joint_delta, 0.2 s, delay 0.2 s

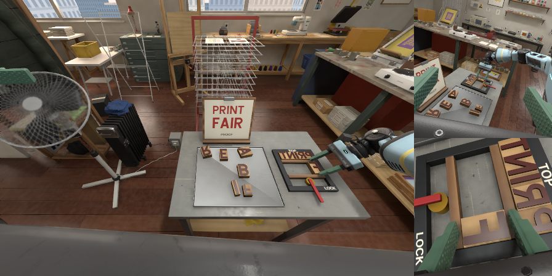R joints 90 57 -103 48 -38 81 -115, 489 -456 34, -4 66 -75, 100 6 0, 63. L joints 37 46 41 132 -53 83 -7, 275 291 456, 36 -93 -7, -93 -36 -1, 110. Torso joints 496. Base. Camera 124 5 543, 71 4 -71, 6 -100 0

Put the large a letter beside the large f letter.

R555566505665473408658512 B500500500
